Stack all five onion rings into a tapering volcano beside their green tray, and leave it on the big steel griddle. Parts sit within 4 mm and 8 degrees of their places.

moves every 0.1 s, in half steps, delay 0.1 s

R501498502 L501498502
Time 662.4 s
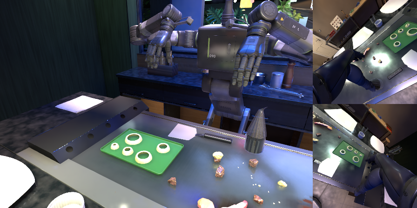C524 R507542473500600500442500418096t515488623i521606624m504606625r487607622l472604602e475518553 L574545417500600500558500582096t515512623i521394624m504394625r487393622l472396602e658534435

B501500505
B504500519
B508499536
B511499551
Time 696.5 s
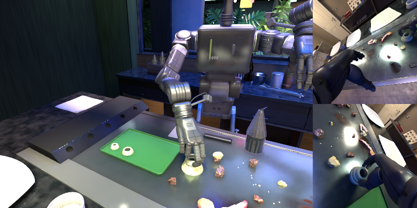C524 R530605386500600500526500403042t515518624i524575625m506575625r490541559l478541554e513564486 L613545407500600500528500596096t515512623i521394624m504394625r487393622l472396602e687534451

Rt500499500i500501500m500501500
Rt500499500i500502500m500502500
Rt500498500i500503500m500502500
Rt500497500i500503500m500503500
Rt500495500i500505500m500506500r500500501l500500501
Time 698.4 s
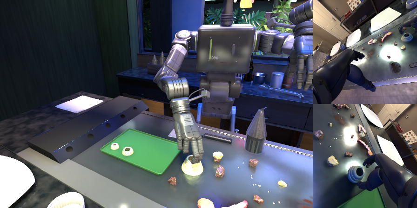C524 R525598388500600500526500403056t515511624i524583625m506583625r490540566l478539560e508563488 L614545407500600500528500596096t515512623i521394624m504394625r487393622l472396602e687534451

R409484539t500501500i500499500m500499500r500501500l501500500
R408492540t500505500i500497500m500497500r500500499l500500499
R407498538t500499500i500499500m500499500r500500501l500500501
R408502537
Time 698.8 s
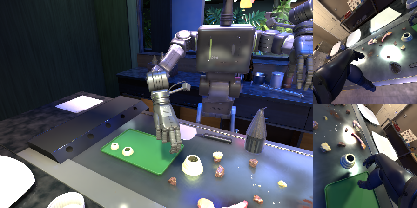C524 R507595395500600500526500403049t515515624i524580625m506580625r490540565l479539559e497564495 L613545407500600500528500596096t515512623i521394624m504394625r487393622l472396602e687534451

R408506537
R409510539
R413514536500502500500e464492529
R414518535
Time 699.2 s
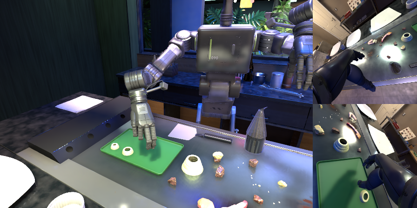C524 R487597403500600500526500403050t515514624i524580625m506580625r490540566l479539560e489564501 L613545407500600500528500596096t515512623i521394624m504394625r487393622l472396602e687534451

R426522531
R444526526
R463522517
R478518511
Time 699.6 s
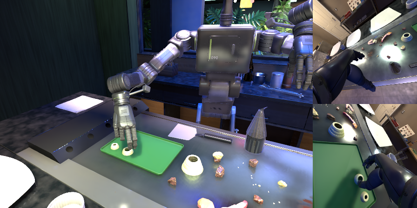C524 R473602408500600500525500403051t515514624i524580625m506580625r490540566l479539560e486563505 L613545407500600500528500596096t515512623i521394624m504394625r487393622l472396602e687533451

R489512505
hold
hold
hold
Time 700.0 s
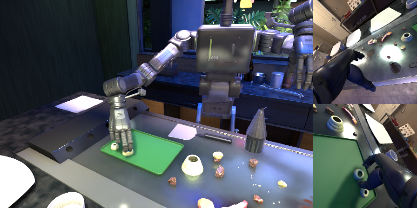C524 R471605409500600500525500403051t515514624i524580625m506580625r490540566l479539560e486564505 L613545407500600500528500596096t515512623i521394624m504394625r487393622l472396602e687533451

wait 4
R503508500
R503520500
R503524500
R501520502t500503500i500498500m500497500
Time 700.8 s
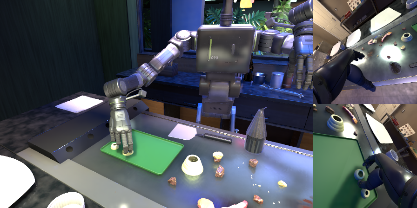C524 R471608409500600500525500403051t515514624i524580625m506580625r490540566l479539560e487565505 L613545407500600500528500596096t515512623i521394624m504394625r487393622l472396602e687533451

R501514502t500508500i500492500m500492500
R501508502t500512500i500488500m500488500
Rt500507500i500492500m500493500
Rt500504499i500499500m500498499r500500499l500500499
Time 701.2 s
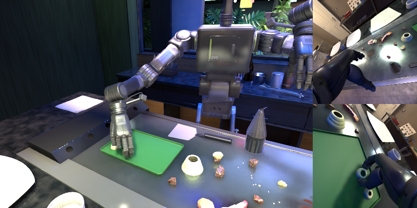C524 R471611409500600500525500403034t515522625i524571625m506571626r490540566l479539560e487565504 L613545407500600500528500596096t515512623i521394624m504394625r487393622l472396602e687533451

Rt500505499m500499499r500500497l500500497
Rt501507499i500498500m500497499
R501496502t500505499r500500497
R501482502r500500497l501501498
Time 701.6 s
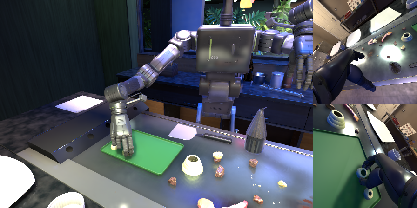C524 R471611409500600500525500403032t515523624i524571626m506571625r490540563l478539557e487565504 L613545407500600500528500596096t515512623i521394624m504394625r487393622l472396602e687533451

R503466500t500505499i499496499m500496499l501501498
R515450497r500501498l501501498
R533444491r500501498l500501498
R557452480500502500500
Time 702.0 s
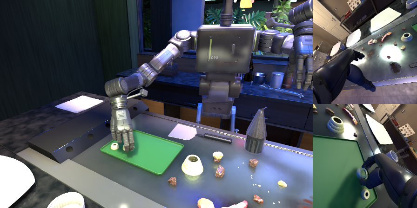C524 R474602407500600500525500403031t515523624i523570625m506570625r490541560l479541554e486563504 L613545407500600500528500596096t515512623i521394624m504394625r487393622l472396602e687533451

R578466471
R590478467
R591482466
R591490466
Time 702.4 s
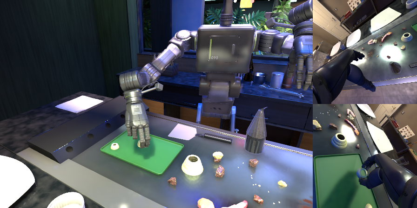C524 R492597401500600500524500403031t515523624i523570625m506570625r490541559l478541554e492564499 L613545407500600500528500596096t515512623i521394624m504394625r487393622l472396602e687533451

R591492466
R592496467500502500500
R591498468
R588500468
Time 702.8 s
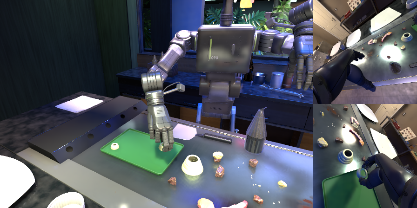C524 R511597393500600501523501403031t515523624i523570625m506570625r490541559l478541554e501564492 L613545407500600500528500596096t515512623i521394624m504394625r487393622l472396602e687533451

R582500470
R570502474
R555504480
R536504488497502500500
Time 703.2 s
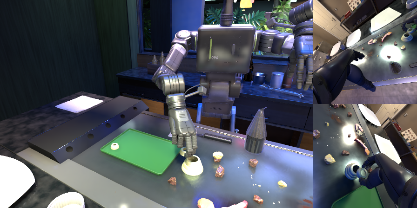C524 R527597387500600501523501403031t515523624i523570625m506570625r490541559l478541554e511563486 L614545407500600500528500596096t515512623i521394624m504394625r487393622l472396602e687533451

R521504495
R509502499
R501498502500500500500
hold
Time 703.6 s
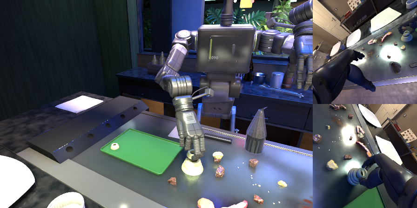C524 R530598386500600500522500403031t515523624i523570625m506570625r490541559l478541554e513563486 L613545407500600500528500596096t515512623i521394624m504394625r487393622l472396602e687533451

R500498503
hold
R500508503
R498516504
R498516504
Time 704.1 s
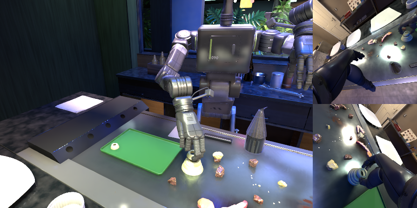C524 R530600386500600500522500403031t515523624i523570625m506570625r490541559l478541554e513564486 L614545407500600500528500596096t515512623i521394624m504394625r487393622l472396602e687533451

R497510502t501504500i500498500m500498500
R500506503t500501500i500499500m500499500
Rt500499500i500501500m500501500
R500500503i500501500m500502500
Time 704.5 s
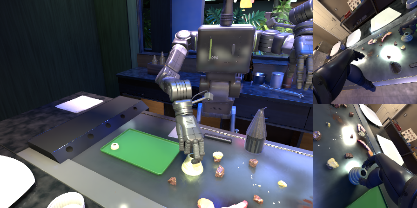C524 R530602386500600500522500403033t515522624i524570625m506570625r490541559l478541554e513564486 L613545407500600500528500596096t515512623i521394624m504394625r487393622l472396602e687533451

Rt500498500i500502500m500502500
Rt500498500i500503500m500503500
Rt500494500i500506500m500506500r500500501l500500501
Rt500495500r500500502l500498503
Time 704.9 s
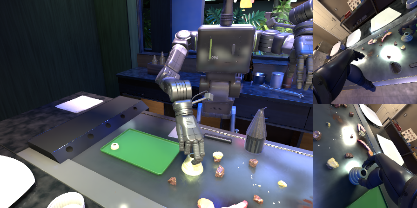C524 R530602386500600500522500403039t515519624i524574625m506574625r490541559l478541554e513564486 L614545407500600500528500596096t515512623i521394624m504394625r487393622l472396602e687533451

Rm500504500
Rr500500502l500499504
R498496504r500500502l501499502
Rr500500502l501500502
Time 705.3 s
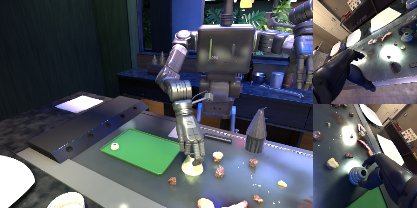C524 R530602386500600500522500403047t515516624i524577625m506578625r490541562l478539558e513564486 L614545407500600500528500596096t515512623i521394624m504394625r487393622l472396602e687533451

R497498502r500500502l501500502
Rr500500502
Rr500500502l500500501
R500488503
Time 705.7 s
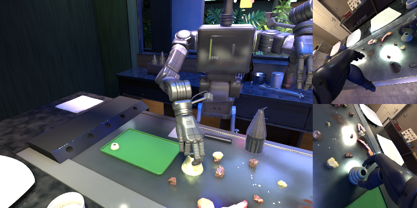C524 R529602386500600500522500403047t515516624i524577625m506578625r490541565l479539560e513564486 L613545407500600500528500596096t515512623i521394624m504394625r487393622l472396602e687533451

R498474504r500499501
R483460510
R461458518e466486508
R437464529t500502500i500499500m500499500
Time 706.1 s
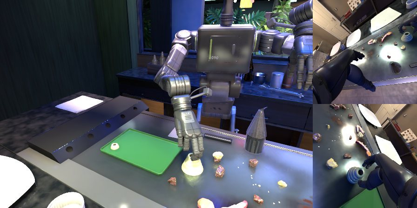C524 R526596388500600500522500403047t515516624i524577625m506578625r490540566l479539560e509563487 L614545407500600500528500596096t515512623i521394624m504394625r487393622l472396602e687533451

R417476538t501506499i500497499m500497499r500500498l500500498
R406488544t500501500i500499500m500499500r499500500l501500500
R401494545t500505500i500497500m500497500r500500499l500500499
R405500542t500499500i500499500m500499500r500500501l500500501
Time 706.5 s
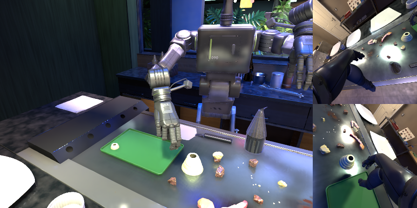C524 R507593396500600500522500403042t515519624i524575625m506576625r490540565l479539559e498564494 L613545407500600500529500596096t515512623i521394624m504394625r487393622l472396602e687533451

R403502544t500503500i500498500m500498500l500501500
R404506545t500499500i500501500m500500501r500500501l500500501
R406510544t500499500i500501500m500500501
R405512542
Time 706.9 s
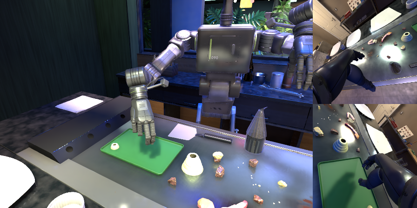C524 R487594405500600500522500403040t515520624i524575625m506575626r490540566l478539560e488564502 L613545407500600500528500596096t515512623i521394624m504394625r487393622l472396602e687533451

R406516544m500500499
R407518543
R411522540
R424524535500502500500
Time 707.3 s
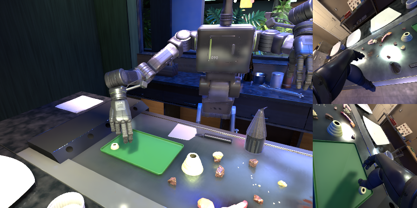C524 R467599413500600500522500403041t515519624i524575625m506575625r490540566l478539560e483563508 L613545407500600500528500596096t515512623i521394624m504394625r487393622l472396602e687533451

R441526528
R460522519
R477518512
R490510507
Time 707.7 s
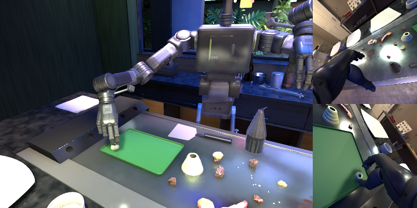C524 R457604417500600500522500402041t515519624i524575625m506575625r490540566l478539560e481563510 L613545407500600500528500596096t515512623i521394624m504394625r487393622l472396602e687533451

R498504504
hold
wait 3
R503498500
hold
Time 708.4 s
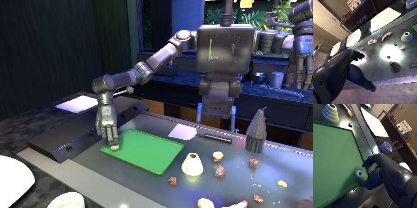C524 R457605417500600500522500402041t515519624i524575625m506575625r490540566l478539560e481563510 L613545407500600500528500596096t515512623i521394624m504394625r487393622l472396602e687533451

hold
hold
R503506500
R504518499
R504524499
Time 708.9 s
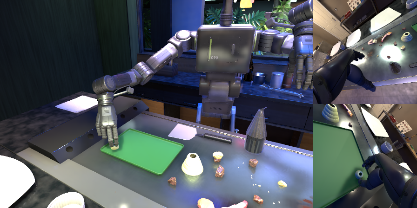C524 R457607417500600500522500402041t515519624i524575625m506575625r490540566l478539560e482563510 L613545407500600500528500596096t515512623i521394624m504394625r487393622l472396602e687533451

R503520500t500502500i500498500m500498500
R500512500t500508500i500492500m500492500
R500506503t500511500i500489500m500489500
Rt500511500i500489500m500489500
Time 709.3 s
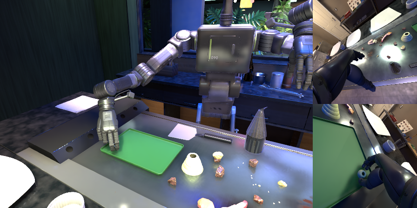C524 R457611417500600500522500402027t515525624i524568625m506568625r490540566l478539560e483564509 L613545407500600500528500596096t515512623i521394624m504394625r487393622l472396602e687533451

Rt500503500i500499500m500499500l501500499
R501498502t500504499i500501500m500500499r500500497l501500497
Rt500507498i500499499m500497499
R501496502i500496499m500495499r500500497
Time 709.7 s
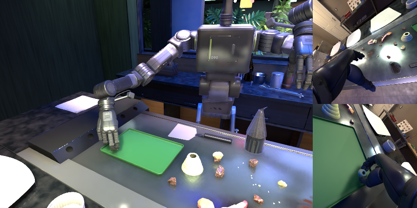C524 R457611417500600500522500402022t515529624i524566625m506566625r490540564l479539557e483564510 L613545407500600500528500596096t515512623i521394624m504394625r487393622l472396602e687533451

R501482502t500505499r500500497l500500498
R503464500l500500498
R514444495r500501498l500501498
R532436489i499498500r500501498l500501498
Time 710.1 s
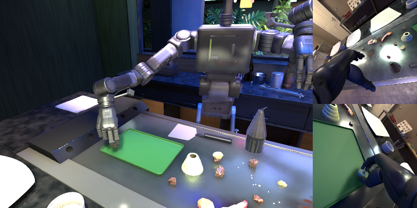C524 R458604416500600500522500402021t515529624i524564625m506565625r490540561l479539555e482563510 L613545407500600500528500596096t515512623i521394624m504394625r487393622l472396602e687533451

R560444476
R582456467e511496482
R595470460e518500474
R598478461
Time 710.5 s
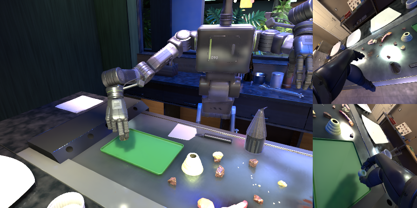C524 R473595410500600500522500402021t515529624i524565625m506565625r490541559l479540554e484562507 L613545407500600500528500596096t515512623i521394624m504394625r487393622l472396602e687533451

R599488460
R599488460500498500500
R599492460
R599494460
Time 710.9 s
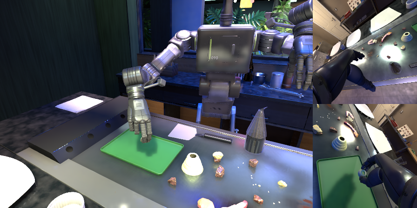C524 R494593401500600500522500403021t515529624i523565625m506565625r490541559l479540554e491564499 L613545407500600500528500596096t515512623i521394624m504394625r487393622l472396602e687534451

R599498460
R598498461
R595500460
R587502464
